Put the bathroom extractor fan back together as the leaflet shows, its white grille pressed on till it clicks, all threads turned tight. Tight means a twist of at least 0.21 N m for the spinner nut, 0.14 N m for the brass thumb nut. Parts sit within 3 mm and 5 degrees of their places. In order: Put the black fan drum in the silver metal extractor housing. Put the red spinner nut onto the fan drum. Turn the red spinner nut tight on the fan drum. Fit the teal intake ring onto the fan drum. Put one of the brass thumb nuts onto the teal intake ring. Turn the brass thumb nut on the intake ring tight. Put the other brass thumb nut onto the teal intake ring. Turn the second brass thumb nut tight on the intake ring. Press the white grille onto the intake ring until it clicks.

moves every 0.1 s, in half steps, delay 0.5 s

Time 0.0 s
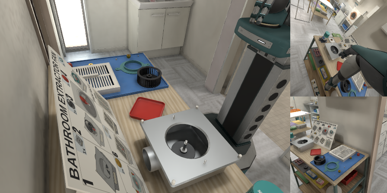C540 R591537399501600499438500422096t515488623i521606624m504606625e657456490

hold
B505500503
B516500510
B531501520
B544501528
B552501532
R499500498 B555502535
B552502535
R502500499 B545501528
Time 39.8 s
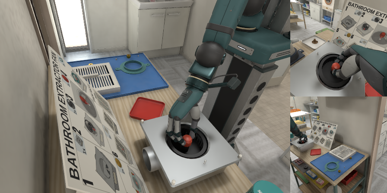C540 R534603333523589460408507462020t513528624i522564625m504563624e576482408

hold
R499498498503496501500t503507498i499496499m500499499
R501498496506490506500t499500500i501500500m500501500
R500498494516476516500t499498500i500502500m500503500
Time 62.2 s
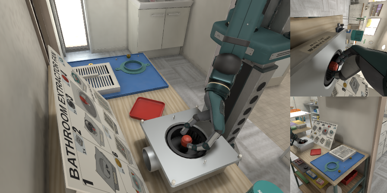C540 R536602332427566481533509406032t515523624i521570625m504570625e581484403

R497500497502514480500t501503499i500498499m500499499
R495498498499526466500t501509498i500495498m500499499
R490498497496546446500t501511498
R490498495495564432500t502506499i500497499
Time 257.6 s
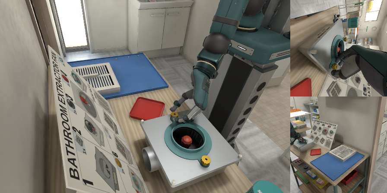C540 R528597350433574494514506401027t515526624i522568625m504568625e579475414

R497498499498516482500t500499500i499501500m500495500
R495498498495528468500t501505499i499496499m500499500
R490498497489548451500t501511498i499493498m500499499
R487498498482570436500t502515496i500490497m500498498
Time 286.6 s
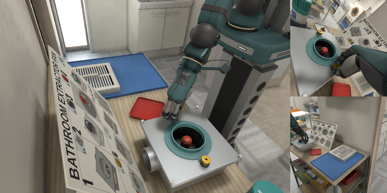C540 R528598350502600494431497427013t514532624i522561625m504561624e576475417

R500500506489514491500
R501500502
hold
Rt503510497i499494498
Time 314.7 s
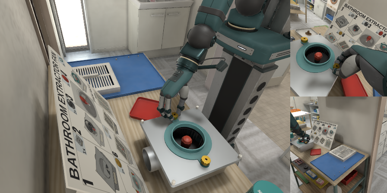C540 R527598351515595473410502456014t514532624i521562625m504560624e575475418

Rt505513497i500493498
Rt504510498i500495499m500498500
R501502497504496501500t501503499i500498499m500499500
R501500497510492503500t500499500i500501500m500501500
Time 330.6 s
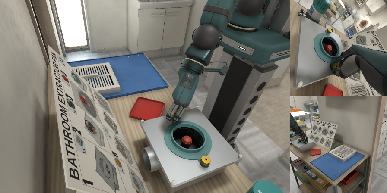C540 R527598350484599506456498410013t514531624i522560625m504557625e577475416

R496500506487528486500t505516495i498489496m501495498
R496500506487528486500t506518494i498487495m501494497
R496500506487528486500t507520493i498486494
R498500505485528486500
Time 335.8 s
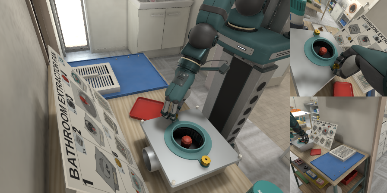C540 R527598350503600495432498427011t511532624i522559625m503556624e576475416

R498500505487524488500t509521493i497486494
R498500505490518491500
R499500503494510496500
hold
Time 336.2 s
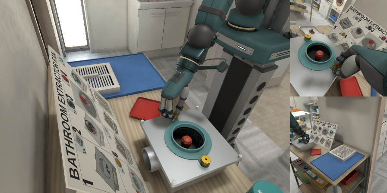C540 R527598351511598483418499443011t512532624i523560625m504557625e575475417

hold
Rt505511497i500492498m500497499
Rt501500500i501500500m500499500
R500500500503498501500t500498500i500502500m500502500
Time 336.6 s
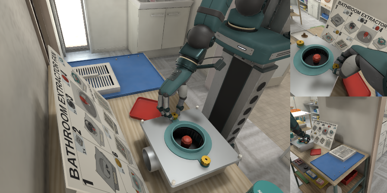C540 R527598351515595472410502457011t513532624i521560625m504556625e575475418

R500500500503494503500t500496500i499504500m500504500
R501500497509486507500t501494500i499506500m500510500
R501498496515476512500t502495500i500506500m500511500
R502498495522458522500t502498500i501503500m500506500
R506500494529442530500t502501500i501500500
R506498492531436536500
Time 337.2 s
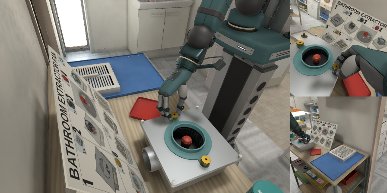C540 R527598351515595473410502456015t512530624i521563626m504558625e575475418

R506498494528436537500
R507498495522446533500
R508500497515460526500
R504500499507478514500
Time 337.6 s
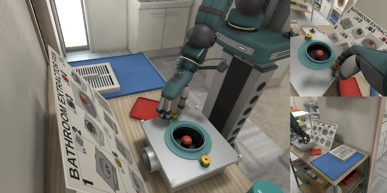C540 R527598351507599489424498435028t514525624i521568626m504568625e575475417

R502500499
hold
R500500500500500500500
hold
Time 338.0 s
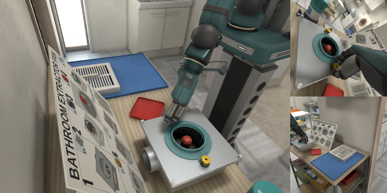C540 R527598350482598506459498409026t515526624i521567626m504568625e577475416

Rt500504501i500494500m500496501
hold
Rt500505500i500494500m500495500
Rt500502500i500494500m500494500
Ri500499500m500494500
Rm500494499
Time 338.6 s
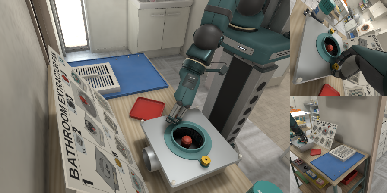C540 R527598350477597507465499406026t515526624i521567626m504568625e577475416

Rt500501499m500494499
Rm500497500
Rt501511497i499492498m501498499
Rt502518495i499488496m501497498
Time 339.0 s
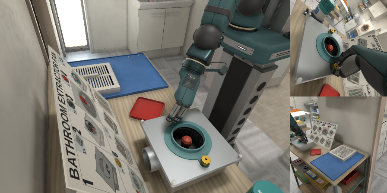C540 R527598350477597507465499406017t515529625i521562626m504562626e577475416

Rt502519495i499488496m501496498
R500500500498506494500m500496498
R498500501495514491500i499488496
R496500501493520486500t502519494i499487495m500495497
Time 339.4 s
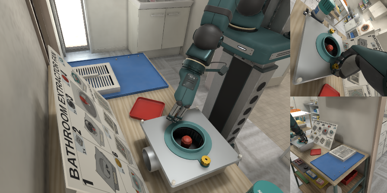C540 R527598350477597507465499406014t515529624i521561626m504556626e577475416

R496500501492526482500t502520493i499486495
R496500501490528482500t503520493
R497500503488528483500t505521493i500486495
R497500503488528485500i500485495m501494498
R497500503488528485500t507522492i499484494m501493497
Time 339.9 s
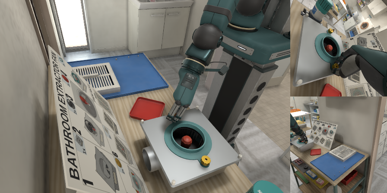C540 R527598350481598506460498408012t515531624i521561626m504556625e577475416

R497500503487528486500
R497500503487528486500t509522492
R498500505487528486500
R498502505485528486500
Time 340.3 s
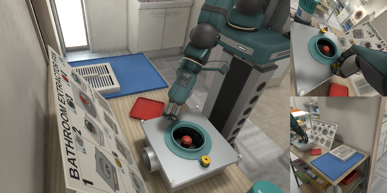C540 R527598350495600501442498418011t512532624i521560626m504557625e576475416

R497502503484528484500t511522493
R499500504485528486500
R499500504487524488500t513522493m500493497
R499502503490518491500
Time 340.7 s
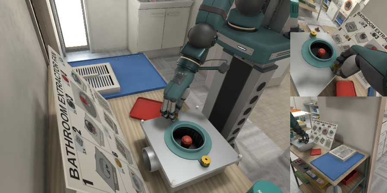C540 R527598350506599491426498433011t510532624i522559626m504557625e576475417

R498500501494510496500t514521492i498483493
R500500500
Rt515522492
hold
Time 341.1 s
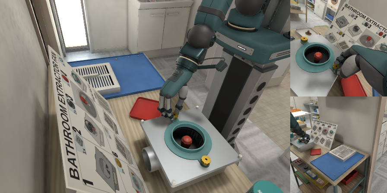C540 R527598351513597477414500450010t509533624i522560626m504557625e575475417

Rt512517495i497487495m500495498
Rt502506498i499495498m500498499
Rt494500499i500501500m500501500
Rt495498499i501503500m500503500
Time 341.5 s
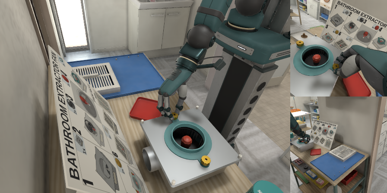C540 R527598351516595472410502457010t510533624i523560626m504556624e575475418

Rt496496499i501505500m500505500
Rt500491500i499510499m501513500
Rt503493501i498508500m501512501
Rt504497501i498504500m500507501
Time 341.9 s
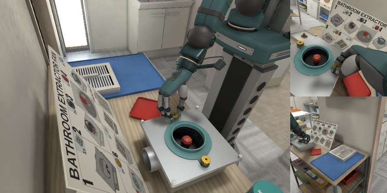C540 R527598351515595472410502457012t515531624i522560626m504557624e575475418

Ri499500500
Rm500499500
Rt501501500
hold
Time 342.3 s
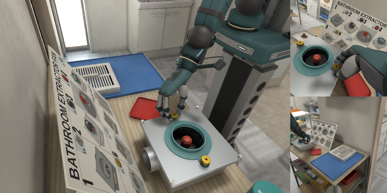C540 R527598351515595472410502457023t511526623i523566626m504564624e575475418

hold
R500490500501496504500t500488500i500512500m500512500
R500478500505490507500t500476500i500523500m500524500
R500462500508484510500t500468499i500529500m500529501
R495454504508480516500m500522500
R477456521502486523500i500511498m500512499
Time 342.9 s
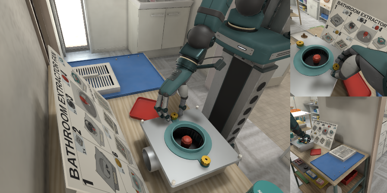C540 R527598351515595472410502457031t515524624i521570625m504570625e575475418

R461464539491496529500
R452476551485502531500
R447484554483508531500
R445488555481510532500
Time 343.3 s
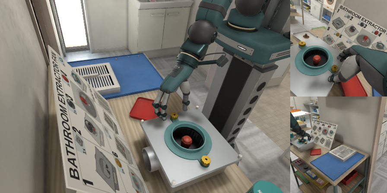C540 R527594351513596476413499451076t515501625i521593626m504592626e577473420

R445490555481510532500i500504499
R442490558486512532500
R436492560488512532500
R429496565492514530500
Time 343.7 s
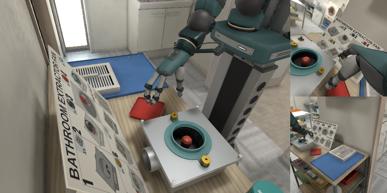C540 R519585358494596472418480447096t515489623i521600626m504604625e578469426

R422498569497516527500
R417504573505516520500
R417510571511516509500
R416514569518516498500
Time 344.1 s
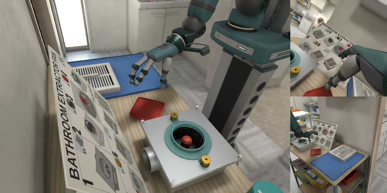C540 R506582370470587462422454457096t515489623i521603625m504604625e572471429

R418516569521514488500
R422520563523512479500
R427524557522510473500
R432524553521508469500
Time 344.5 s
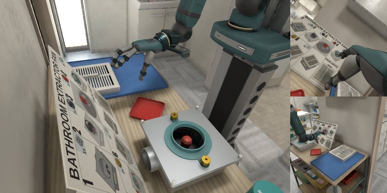C540 R489581384449579465428439466096t515489623i521604625m504604625e562476432

R434524553520508468500
R435524552520506468500
R437522549519504468500
R442522546515504471500
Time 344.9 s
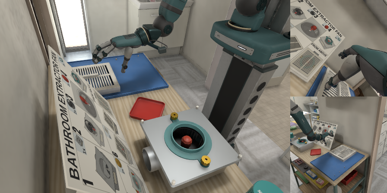C540 R472586399453586482421450466096t515489623i521604625m504604625e557478438

R451520540512504475500
R464514530509502482500
R477508519505500490500
R489504510502500495500
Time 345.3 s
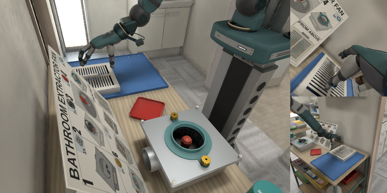C540 R458592410475597498410476464096t515489623i521604625m504604625e551482442

hold
R499500503
hold
hold
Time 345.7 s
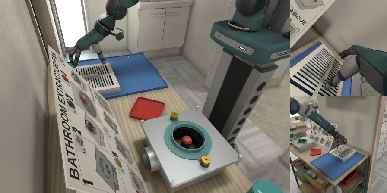C540 R448596419494599508406497465096t515489623i521604625m504604625e544490444

hold
Rm500499500
Ri498500500m500485499
Rt500499500i496501500m500454484
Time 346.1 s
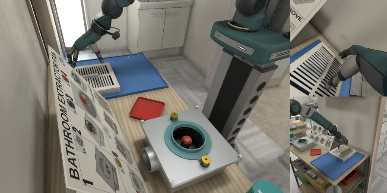C540 R446597420496600509406500465096t515489623i521604625m504604625e543491444

Ri495501499m501447465
Rt501499500m502461454
Ri498502499m502484467
hold
Rm501499495
Rm500500498
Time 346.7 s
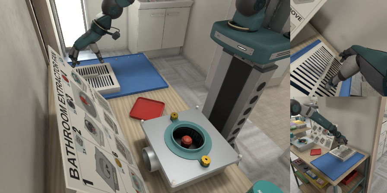C540 R446597420496600509406500465083t515489623i518604625m504570616e543491444

R500510500t499509501i499494501
R502528499
R502542499
R499546498t500505500i500502499
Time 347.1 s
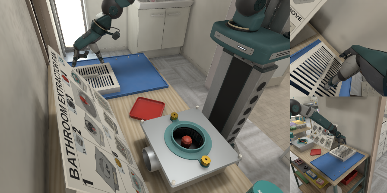C540 R446597420496600509406500465070t516488623i516603625m506544576e543491444

R500544500i500504498
R500538500t500501500i500507498
R500526500500500500500t500506501i500501500m500500499
R502512499t500501500i500504498m500499500
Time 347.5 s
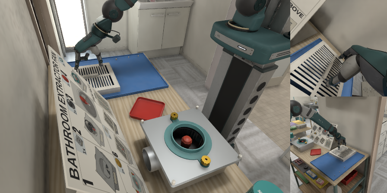C540 R447601420496600509406500465057t515496624i515594627m506544574e542493444

Rm500499500
Rm500500501
Rm500501500
hold
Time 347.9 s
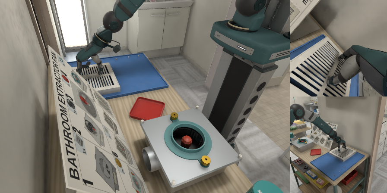C540 R446610420496600509406500465054t515500624i515594627m506544574e539498443

Ri500504498
Rt500505500i500503499
Rt500514501i500494501m500500497
Rt501522500i501485502
Rt500498500i500502498m500500501
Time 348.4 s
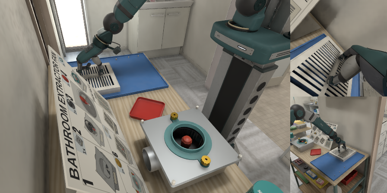C540 R447611420496600509406500465053t515501624i515593627m506544574e538499443

Rt500504500i500505499m500500501
Rt500511499i500497500m500500498
Rt501518499i500489502
R505498507t501514499m500500497
R514492521500502500500t501516498i501484500m500500497
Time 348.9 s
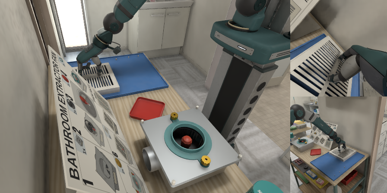C540 R447611420496600509406500465043t515508625i515589628m506544572e538499443

R523490535500506500500m500500497
R527492541496512499500m500500497
R524496538492516501500m500500497
R514498527485522501500
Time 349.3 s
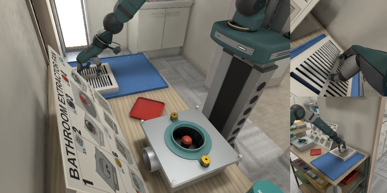C540 R447611420496600509406500465041t515512625i515593627m506544571e538499443

R508500516481526500500m500500497
R504500511479528501500
R503498509479528501500
R506500511477528502500m500501499
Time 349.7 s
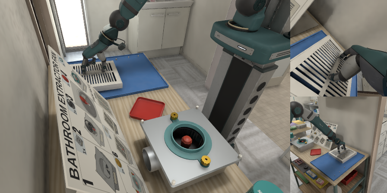C540 R452609427497600507404499471040t516512625i516592627m506544567e540494446

R503500509478528503500
R505500509478526503500
R505500509478526503500
R505502509477528502500
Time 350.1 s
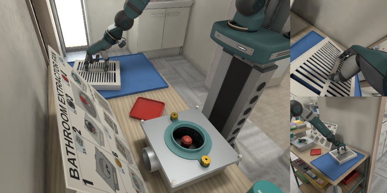C540 R453609430496600494400495492040t515512625i516592627m506544564e541492449

R505502509475528502500
R505502509476526504500
R505500509478524503500
R505502509478522503500
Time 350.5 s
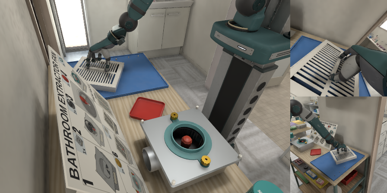C540 R454609431491597478401494513041t515512625i516592627m506545563e542491450

R505504507482520502500
R504510505487514500500
R501510502494506502500
R501506502498502501500
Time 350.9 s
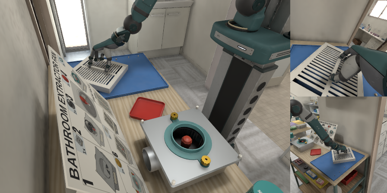C540 R455609432483591463406496534041t515512625i516592627m506545563e542491451

hold
hold
hold
hold
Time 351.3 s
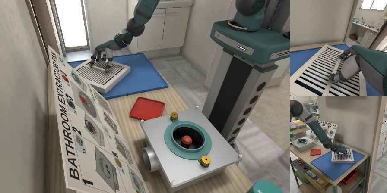C540 R455611433477586455411500546041t515512625i515592627m506545563e541492452

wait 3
Rt501508499i500492501
Rt500501500i500499500
hold
Rt500501500i500499500
hold
hold
R495500504t500499500i500502500
R489500506500502500500
R491500505t500499500
Ri500498500
Ri500494500
Ri500493500
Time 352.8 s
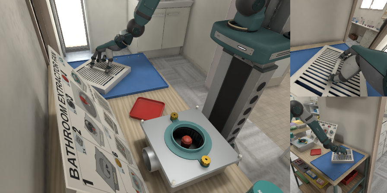C540 R455611433476586455411500546043t515511624i515593626m506545563e541492452

Rt500499500i500505499m500499511
Rt500507500i500499500
Rt500514499i500490501m500499505
Rt501519498i501482501m500500497
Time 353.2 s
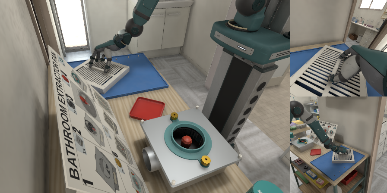C540 R454611434476586455412500547045t515509624i515593626m506545563e540493452

R500496500m500500497
R500482500t501518498i501482500m500500497
R502462499m500500497
R512442498m500500497
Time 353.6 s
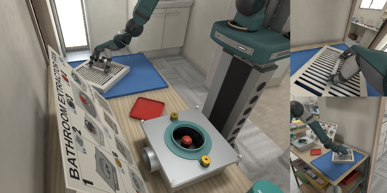C540 R454611434476586455412500547042t515511625i515593626m506544572e540493452

R526430495501498502500m500500497
R552432491
R574438487500496500500i501483500m500501497
R583442482499494498500
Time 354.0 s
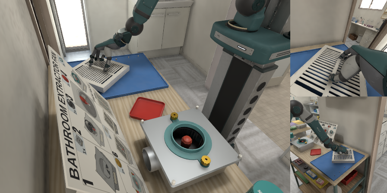C540 R454608434476586455412500547040t515512624i515591626m506544568e541492452

R584446473499492498500
R582456457500488500500
R577468442500484500500
R567482426499482498500
